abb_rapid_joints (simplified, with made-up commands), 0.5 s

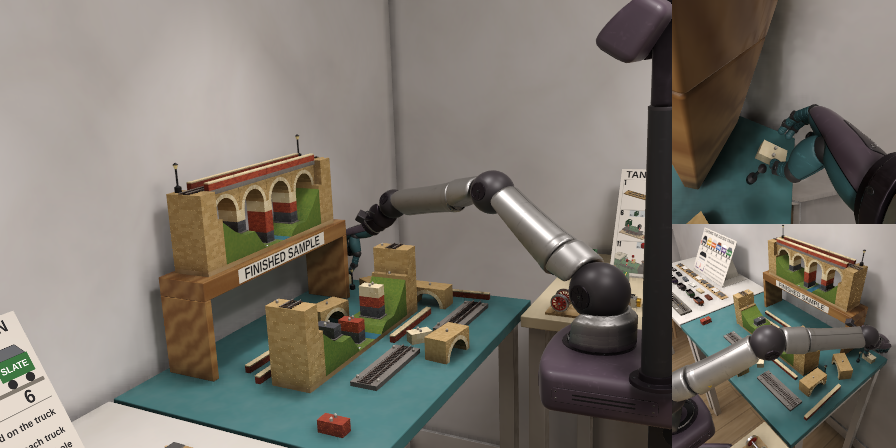R joints 33 63 13 39 20 38 -30, 786 -295 52, 20 14 -97, 97 -18 17, 41, tips 15 19 124, 23 75 125, 6 75 125, -10 40 66, -22 39 60. Torso joints 530. Camera -161 1477 643, 46 -86 -23, -88 -46 -6
MoveAbsJ [33.5,63.4,13.0,38.9,19.8,38.2,-30.3], v10, fine, tool0;
g_MoveTo 41.0;
Set_thumb [15.1,18.8,124.0];
Set_index [23.4,74.9,125.1];
Set_middle [6.1,74.7,125.5];
Set_ring [-10.1,40.3,65.7];
Set_little [-21.6,39.0,59.6];
Set_torso [530.0];

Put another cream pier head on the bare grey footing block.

MoveAbsJ [33.3,63.2,12.9,39.1,19.8,37.9,-30.1], v10, fine, tool0;
g_MoveTo 41.5;
Set_thumb [15.3,18.5,124.0];
Set_index [23.4,75.1,125.1];
Set_middle [6.1,74.9,125.5];
Set_ring [-10.4,40.3,65.0];
Set_little [-21.3,39.0,59.6];
